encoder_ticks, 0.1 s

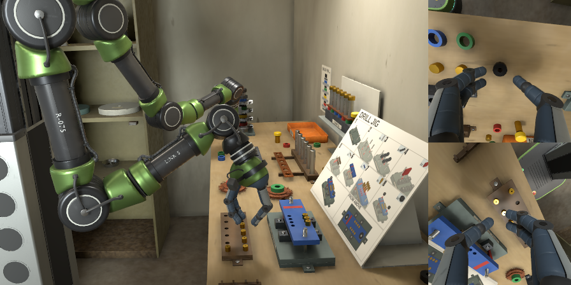R joints -17 -2 121 -26 -92 -140, 459 -149 90, -5 3 -100, -86 50 6, 20, tips 0 -19 145, 12 18 147, -12 18 146. L joints 42 26 78 -28 -75 -134, 485 655 58, 1 0 -100, 4 100 0, 45, tips 0 32 145, 12 -31 147, -12 -31 147. Torso joints 666. Base. Camera 372 -987 531, 2 96 -29, 100 -3 -4
1854,2025,3430,1752,1000,454,20,0,-19,145,12,18,147,-12,18,146,2530,2342,2935,1729,1194,524,45,0,32,145,12,-31,147,-12,-31,147,666,0,0,2048

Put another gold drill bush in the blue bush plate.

1847,1926,3457,1745,1066,492,20,0,-20,145,12,19,146,-12,18,146,2529,2343,2934,1728,1194,525,46,0,32,145,12,-30,147,-12,-30,146,666,0,0,2048
